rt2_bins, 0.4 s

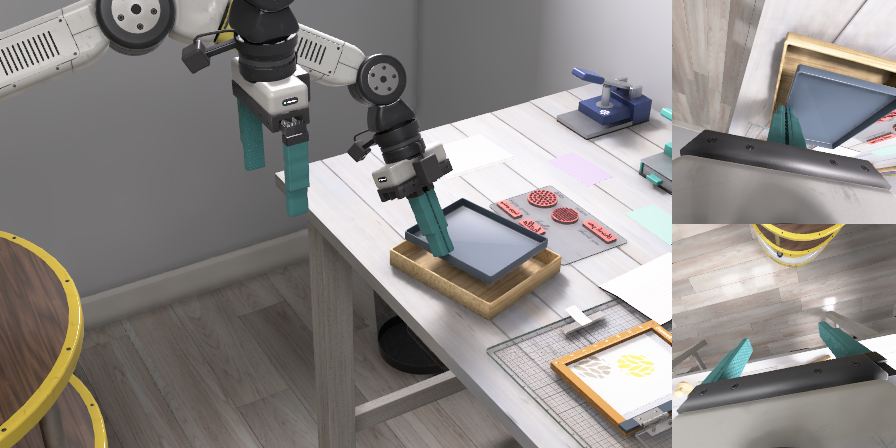R 515 -197 305, 0 0 -100, 0 100 0, 110. L 805 -122 67, 14 -49 -86, 96 27 0, 2. Camera 93 -1190 949, 38 75 -55, 88 -47 -3

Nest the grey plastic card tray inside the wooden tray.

0 128 128 128 128 128 128 0 128 127 127 128 128 128 255
